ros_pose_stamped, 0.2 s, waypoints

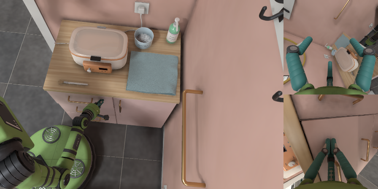R 488 -25 151, 75 32 -57, -21 -71 -67, 4. L 360 220 821, 58 -77 -28, -80 -47 -38, 102. Camera 318 -477 1396, 29 25 -92, 76 -65 7
right_pose: {position: {x: 0.4881, y: -0.0252, z: 0.1507}, orientation: {x: -0.853, y: 0.244, z: -0.359, w: 0.291}}
right_gripper: {position: 0.0036}
left_pose: {position: {x: 0.3604, y: 0.2199, z: 0.8213}, orientation: {x: 0.628, y: -0.493, z: 0.582, w: 0.154}}
left_gripper: {position: 0.1020}

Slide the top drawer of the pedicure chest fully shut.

right_pose: {position: {x: 0.4889, y: -0.0240, z: 0.1507}, orientation: {x: -0.853, y: 0.242, z: -0.359, w: 0.291}}
right_gripper: {position: 0.0069}
left_pose: {position: {x: 0.3609, y: 0.2201, z: 0.8211}, orientation: {x: 0.628, y: -0.493, z: 0.582, w: 0.154}}
